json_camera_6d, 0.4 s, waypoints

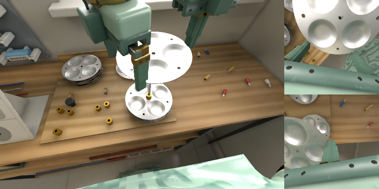R 117 -128 283, 1 54 84, 94 -28 17, 0. L -37 -61 247, 1 53 85, 57 69 -44, 110. Base. Camera 439, 0 -55 -84
{"right": {"position": [0.117, -0.128, 0.283], "rotation": [-0.331, -0.795, 0.508, 0.944, -0.283, 0.171], "gripper": 0.000}, "left": {"position": [-0.037, -0.061, 0.247], "rotation": [0.824, -0.485, 0.293, 0.567, 0.694, -0.443], "gripper": 0.110}, "base": [0.000, 0.000, 0.000]}

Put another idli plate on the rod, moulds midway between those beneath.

{"right": {"position": [0.111, -0.122, 0.283], "rotation": [-0.338, -0.790, 0.511, 0.941, -0.279, 0.191], "gripper": 0.000}, "left": {"position": [-0.032, -0.060, 0.249], "rotation": [0.829, -0.491, 0.267, 0.557, 0.696, -0.453], "gripper": 0.109}, "base": [0.000, 0.000, 0.000]}
